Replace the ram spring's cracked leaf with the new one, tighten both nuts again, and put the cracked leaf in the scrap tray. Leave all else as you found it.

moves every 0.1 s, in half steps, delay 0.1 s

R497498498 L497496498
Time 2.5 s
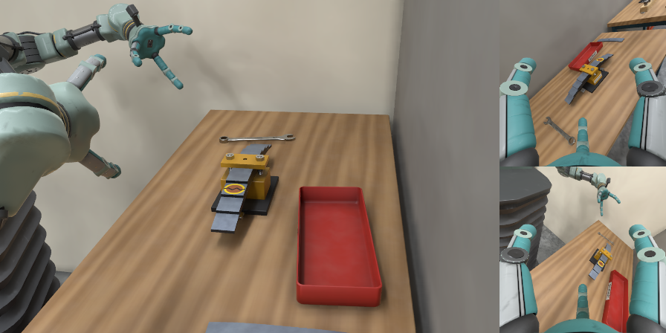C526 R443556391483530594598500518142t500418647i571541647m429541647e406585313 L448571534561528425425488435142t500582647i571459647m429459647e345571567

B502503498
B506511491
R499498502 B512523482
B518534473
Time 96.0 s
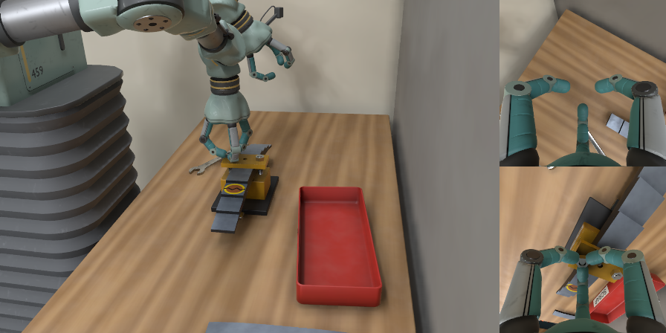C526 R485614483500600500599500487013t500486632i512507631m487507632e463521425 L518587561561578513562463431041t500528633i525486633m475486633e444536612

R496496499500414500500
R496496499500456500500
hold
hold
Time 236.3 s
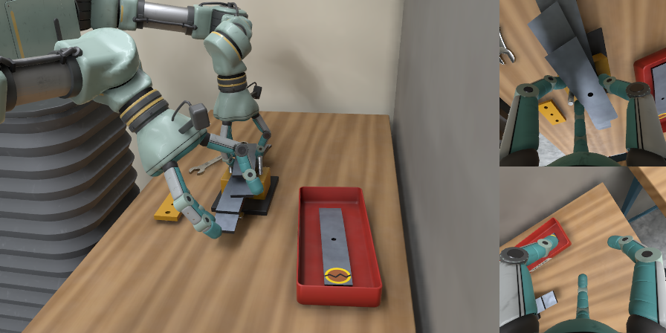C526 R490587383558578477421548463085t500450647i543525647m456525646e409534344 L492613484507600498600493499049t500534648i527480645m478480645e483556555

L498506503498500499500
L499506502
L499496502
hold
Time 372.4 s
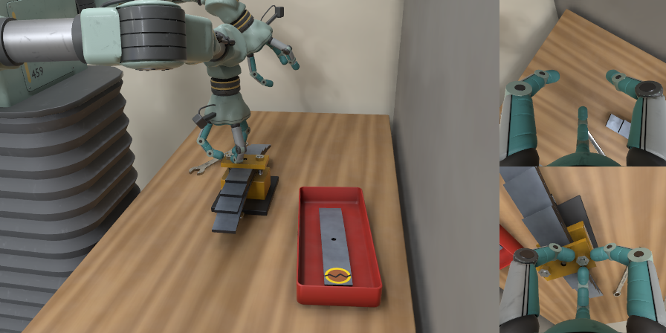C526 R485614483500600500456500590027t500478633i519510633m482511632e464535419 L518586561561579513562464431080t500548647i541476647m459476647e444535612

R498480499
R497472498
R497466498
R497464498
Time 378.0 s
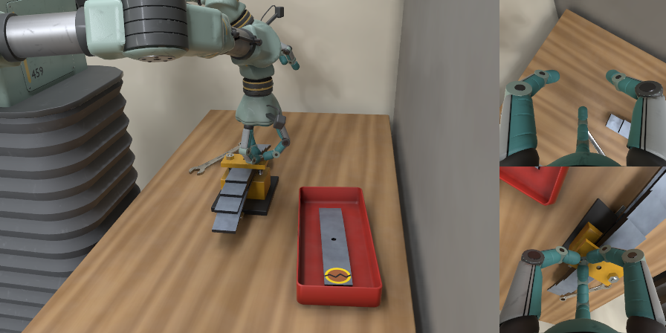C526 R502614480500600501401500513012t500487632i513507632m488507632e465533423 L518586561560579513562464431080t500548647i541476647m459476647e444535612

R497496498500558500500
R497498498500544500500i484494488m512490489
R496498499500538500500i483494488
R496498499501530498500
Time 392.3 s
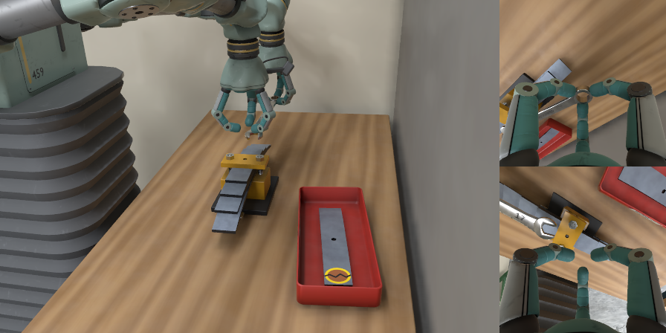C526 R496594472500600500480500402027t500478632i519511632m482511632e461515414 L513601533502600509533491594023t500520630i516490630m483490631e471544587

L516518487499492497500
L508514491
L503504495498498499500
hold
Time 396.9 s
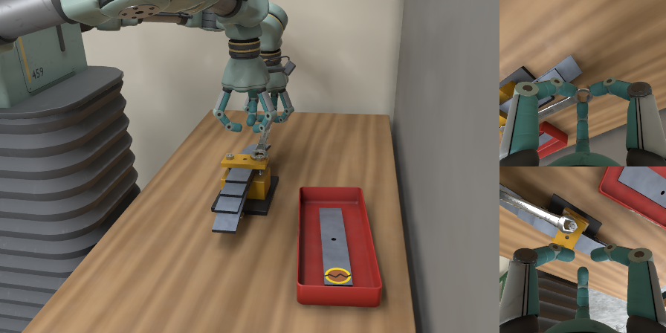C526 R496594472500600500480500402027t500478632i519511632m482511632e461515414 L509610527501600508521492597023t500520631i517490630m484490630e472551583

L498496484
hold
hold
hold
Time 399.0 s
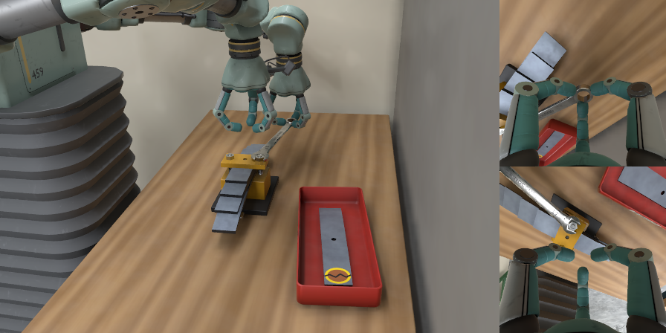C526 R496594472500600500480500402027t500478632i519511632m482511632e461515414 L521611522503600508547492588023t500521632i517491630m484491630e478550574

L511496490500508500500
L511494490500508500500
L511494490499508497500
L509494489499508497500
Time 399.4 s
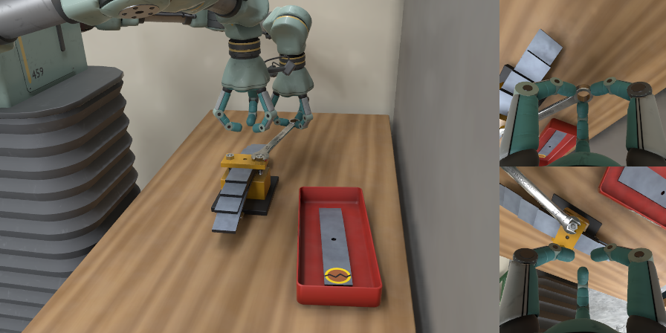C526 R496594472500600500480500402027t500478632i519511632m482511632e461515414 L523611521503600507551492586023t500521632i517491630m484491630e478549572

L509496489500508500500
L512496489500508500500
L512496489500510500500
L510496488
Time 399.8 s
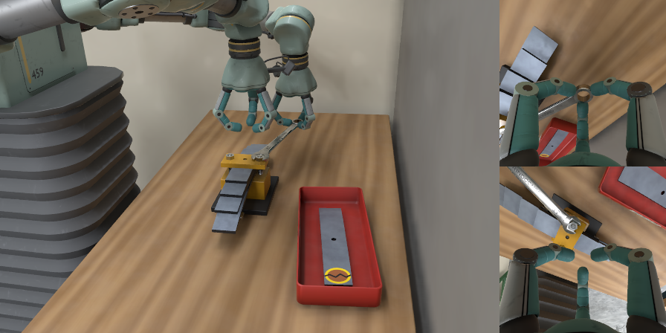C526 R496594472500600500480500402027t500478632i519511632m482511632e461515414 L525611520503600507555492583023t500521632i517491630m484491630e479549570

L509496489498508499500
L510496488498508499500
L510494488500510500500
L510494488501510498500
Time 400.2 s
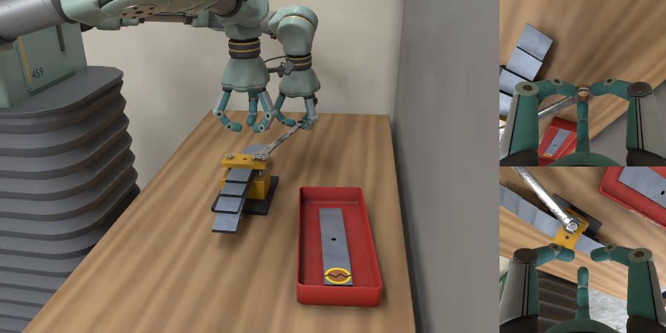C526 R496594472500600500480500402027t500478632i519511632m482511632e461515414 L527611518504600507559492580023t500521632i517491630m484491630e480549569

L510496488501508498500
L510496488498508499500
L509496489498508499500
L509494489500508500500
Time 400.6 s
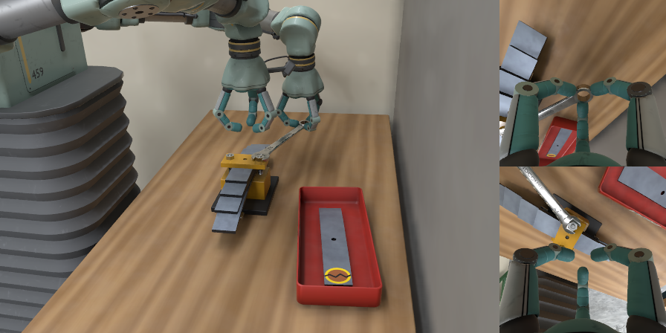C526 R496594472500600500480500402027t500478632i519511632m482511632e461515414 L529611517505600507563492577023t500521632i517491630m484491630e481548567

L510494488500508500500
L510494488500508500500
L510496488498508499500
L509496487499508497500
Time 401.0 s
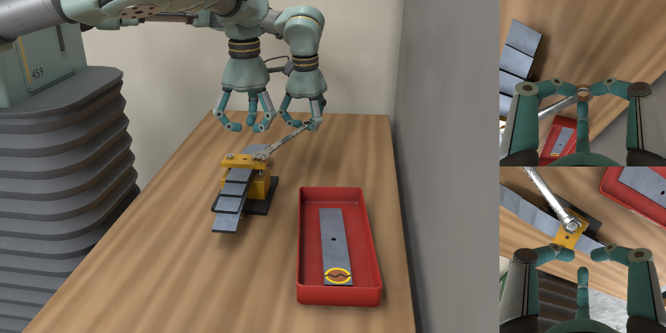C526 R496594472500600500480500402027t500478632i519511632m482511632e461515414 L531611516504600506567492574023t500521632i517491630m485491630e481548565

L509496487499508497500m514509489
L509496487500510500500
L510494485500510500500
L510494485500508500500
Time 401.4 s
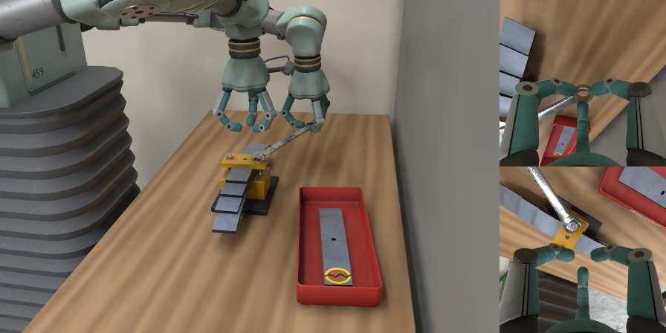C526 R496594472500600500480500402027t500478632i519511632m482511632e461515414 L532611514505600506570492571023t500521632i517491630m484491630e482548563

L509494487500508500500
L509496487500508500500
L509496487498508499500
L510496485499508497500
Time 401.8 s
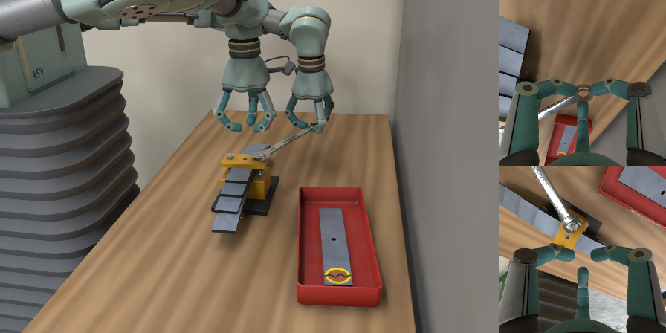C526 R496594472500600500480500402027t500478632i519511632m482511632e461515414 L534611513505600506574492567023t500521632i517491630m484491630e483548561

L510494485499508497500
L510494485501508498500
L509494487500508500500
L509496487500508500500
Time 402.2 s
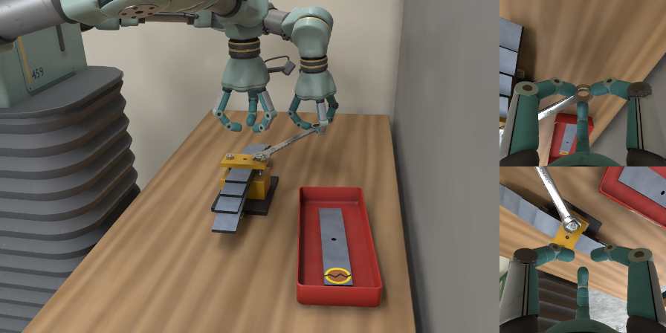C526 R496594472500600500480500402027t500478632i519511632m482511632e461515414 L536611511506600506577492564023t500521632i517491630m485491630e483547558

L507496486500510500500
L507496486500510500500
L507494486498508499500
L508494484498508499500
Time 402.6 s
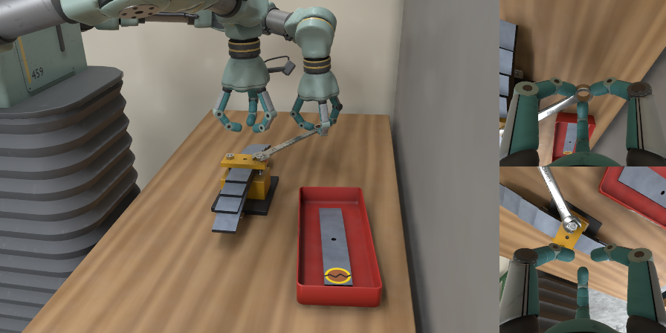C526 R496594472500600500480500402027t500478632i519511632m482511632e461515414 L537611510506600505580492559023t500521632i517491630m485491630e484547556

L508494484498508499500
L508496484501508498500
L508496484501508498500
L508496484500508500500
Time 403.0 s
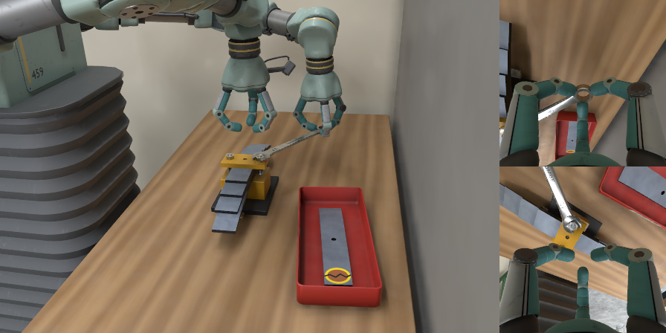C526 R496594472500600500480500402027t500478632i519511632m482511632e461515414 L538611508506600505583492556023t500521632i517490630m485491630e485547554

L507494486500508500500
L507494486500508500500
L507494486499510497500
L507496486
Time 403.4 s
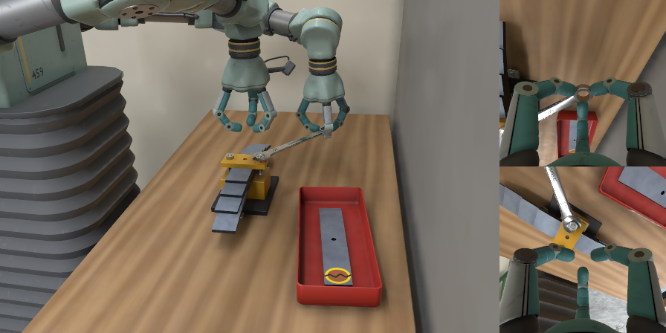C526 R496594472500600500480500402027t500478632i519511632m482511632e461515414 L540611506506600505585492552023t500521632i517490630m485491630e485547551

L506496487498506499500m513510490
L503496488500506500500
L503494488
L503494488500506500500
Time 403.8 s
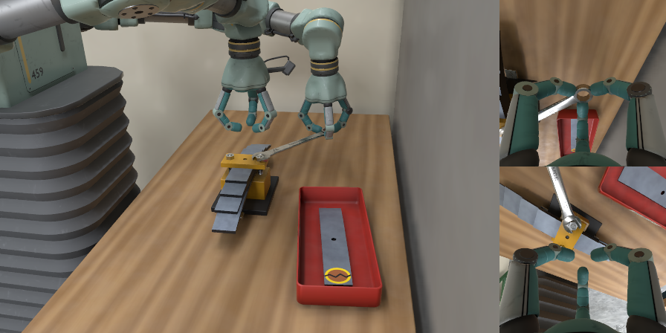C526 R496594472500600500480500402027t500478632i519511632m482511632e461515414 L541611505507600504587492548023t500521632i517490630m485491630e485547550

L503494488
L503494488500506500500
L503494488
L503494488499506497500
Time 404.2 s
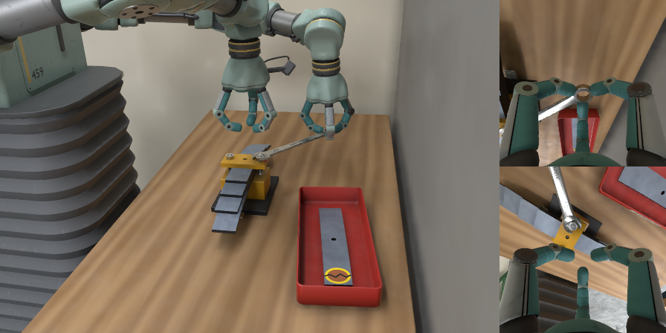C526 R496594472500600500480500402027t500478632i519511632m482511632e461515414 L541611504506600504589493546023t500521632i517490630m485491630e486546548

L503494488
L504494486498506499500
L497496498500500500500
L497496501
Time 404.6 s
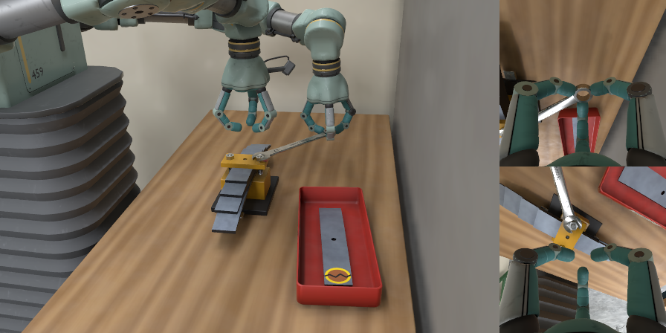C526 R496593473500600500480500402027t500478632i519511632m482511632e461515414 L542611503507600504590492544023t500521632i518490631m485491630e486546548

Lm511509490
hold
hold
hold
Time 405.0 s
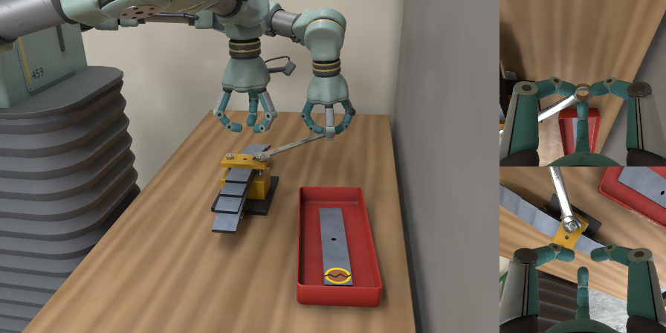C526 R496594472500600500480500402027t500478632i519511632m482511632e461515414 L542611503507600504590492544023t500521632i518490631m485491630e486546548

L502494494498504499500
L504494491500506500500
L503494488500506500500m511508491
L504494486500506500500
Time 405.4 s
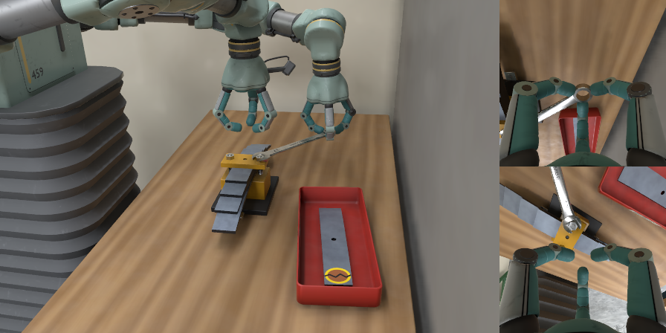C526 R496594472500600500480500402027t500478632i519511632m482511632e461515414 L542611503507600504590492542023t500521632i518490631m485491630e486546548

hold
hold
Lt501489493i483509487m510508492
hold
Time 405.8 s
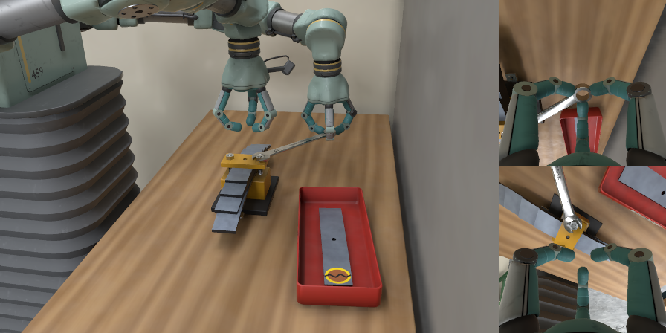C526 R496593473500600500480500402027t500478632i519511632m482511632e461515414 L542611503506600504591493540023t500520632i518490631m486491630e486546547

Li482510486
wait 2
L503494488499502497500
hold
L504494486499504497500i483509487m509507493
L504494486
hold
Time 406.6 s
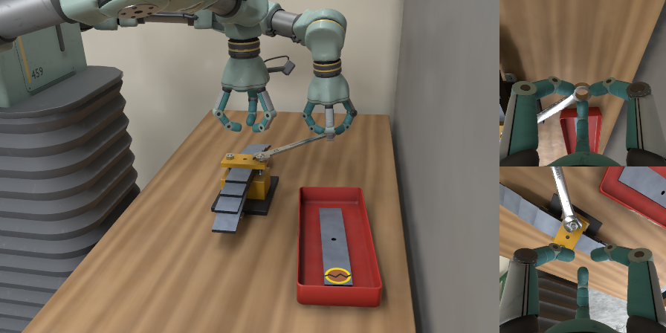C526 R496593472500600500480500402027t500478632i519511632m482511632e461515414 L542611502507600504592492539023t500520632i520489631m487492630e486546547

L503492488t501491494m507506494
Lt501491494i480510486
Lt501492494m506505494
Lt501492494
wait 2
L503494488498502499500
L504494486
L505494484498504499500
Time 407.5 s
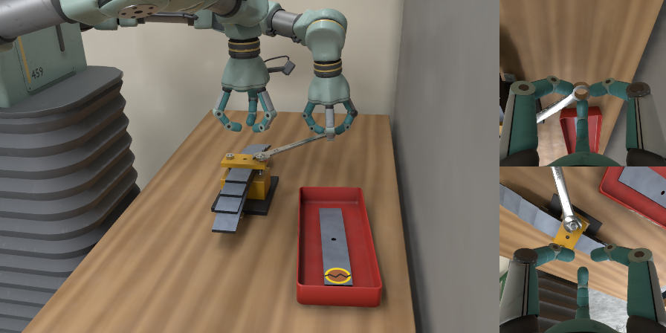C526 R496593472500600500480500402027t500478632i519511632m482511632e461515414 L542611502507600504592492539022t500519631i521489631m488492630e486546546

Lt501492494m506504495
Lt500491494i481510489m510506491
hold
Lt500491494
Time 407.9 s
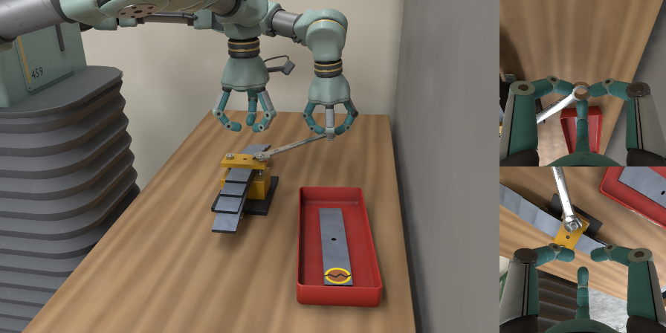C526 R496593473500600500480500402027t500478632i519511632m482511632e461515414 L543611502507600504592492538022t500518631i521489631m488492630e486546546

Li480510488
hold
Li480510488
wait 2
L499492494498496499500
L494492501498492499500
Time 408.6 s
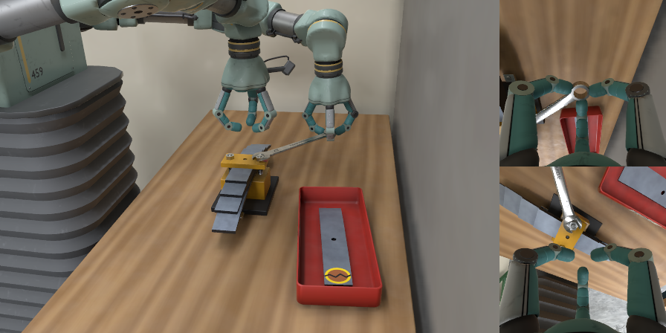C526 R496593472500600500480500402027t500478632i519511632m482511632e461515414 L543611501507600504592492538022t500518630i522488631m489492630e486546545

L493492503500492500500
L496494502
L501494503
L506494506498498499500
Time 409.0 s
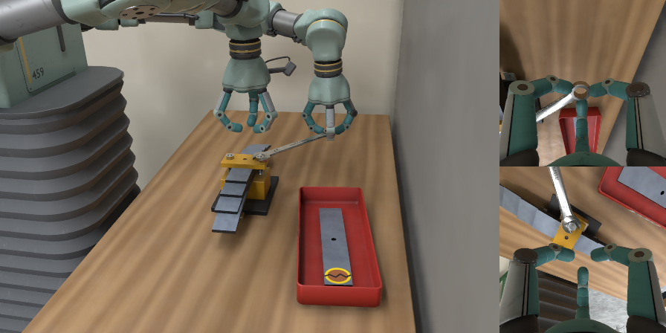C526 R497594472500600500480500402027t500478632i519511632m482511632e461515414 L542611502507600504591492541022t500518631i522489631m489492630e486546547

L510494511
L516494515
L518492519
L521488519t500494496i481513488m510509490
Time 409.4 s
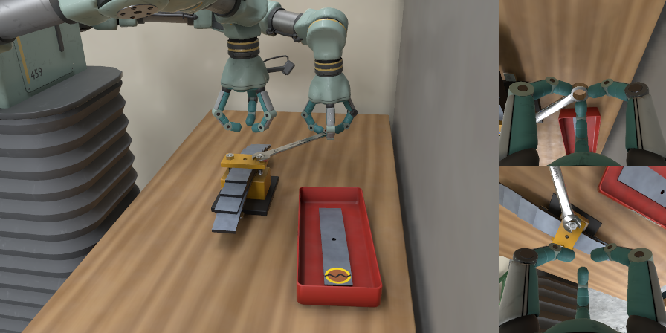C526 R496593472500600500480500402027t500478632i519511632m482511632e461515414 L543611503506600503591493541023t500516629i521486631m487489630e486546547

L521482519i482514487m511511489
L520476518m512510489
L517468518
L513462513
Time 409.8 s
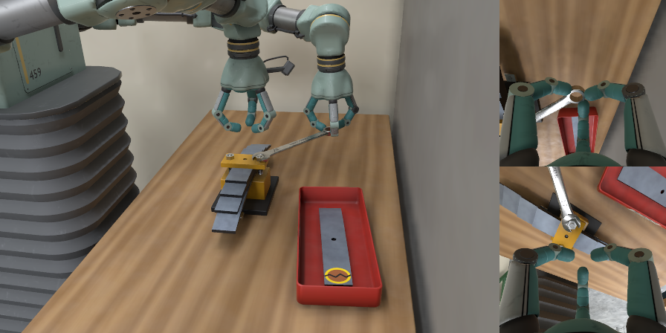C526 R496593472500600500480500402027t500478632i519511632m482511632e461515414 L545609505507600504591492541020t500511626i521488632m483493630e486545547

L505456508501500498500i482509488m514504490
L505450508t500501501i483507489m513505491
L505460508
Lt500496501i493504499m507503499
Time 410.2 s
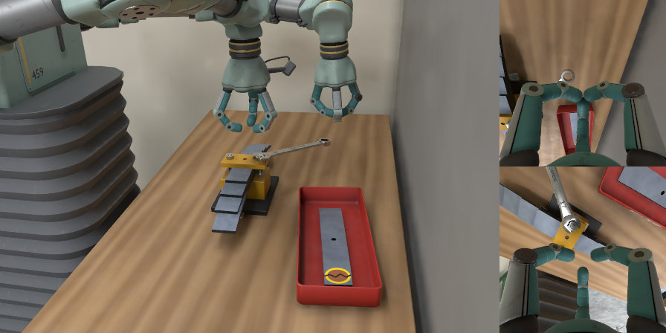C526 R496594472500600500480500402027t500478632i519511632m482511632e461515414 L546602506508600504591491541002t500511626i508496624m493497623e486541548

Lt500506506i507495509m493494509
Lt500506505
Lt500506504
Lm496498503
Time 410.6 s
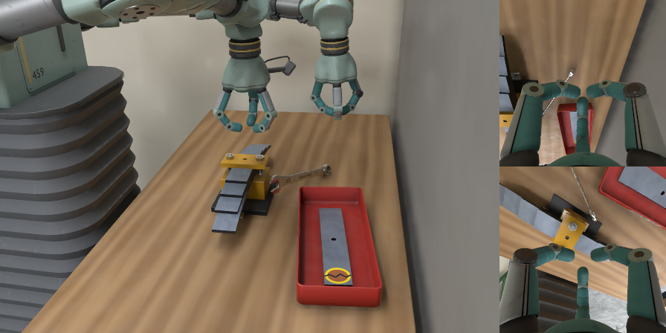C526 R496594472500600500480500402027t500478632i519511632m482511632e461515414 L546601506507600504591492541013t500516632i512493631m488493631e486540548

hold
hold
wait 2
Lt500503503i503498503m497498503
Lt500518512i516491512m484491512
